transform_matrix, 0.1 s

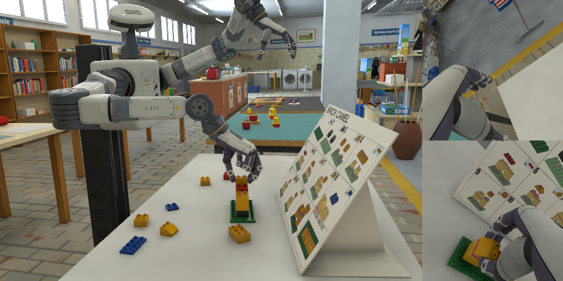R 568 -427 87, 0 0 -100, 98 21 0, 28, tips 16 25 124, 23 67 125, 6 67 125, -10 43 56, -22 42 50. L 629 -10 409, 0 0 -100, -100 0 0, 96, tips 15 12 123, 21 -106 124, 4 -106 125, -13 -107 122, -28 -104 102. Base. Camera 715 -1287 383, -25 94 -22, 97 25 -4
right matrix: -0.207 0.978 0.005 0.568 0.978 0.207 -0.002 -0.427 -0.003 0.004 -1.000 0.087; gripper: 0.028; thumb: 0.016 0.025 0.124; index: 0.023 0.067 0.125; middle: 0.006 0.067 0.125; ring: -0.010 0.043 0.056; little: -0.022 0.042 0.050
left matrix: 0.001 -1.000 0.000 0.629 -1.000 -0.001 0.000 -0.010 0.000 0.000 -1.000 0.409; gripper: 0.096; thumb: 0.015 0.012 0.123; index: 0.021 -0.106 0.124; middle: 0.004 -0.106 0.125; ring: -0.013 -0.107 0.122; little: -0.028 -0.104 0.102
base: 0.000 0.000 0.000

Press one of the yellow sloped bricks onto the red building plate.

right matrix: -0.208 0.978 0.003 0.568 0.978 0.208 -0.003 -0.427 -0.003 0.002 -1.000 0.088; gripper: 0.035; thumb: 0.016 0.021 0.124; index: 0.023 0.072 0.125; middle: 0.006 0.072 0.125; ring: -0.010 0.043 0.055; little: -0.022 0.042 0.051
left matrix: 0.000 -1.000 0.000 0.629 -1.000 0.000 0.000 -0.011 0.000 0.000 -1.000 0.408
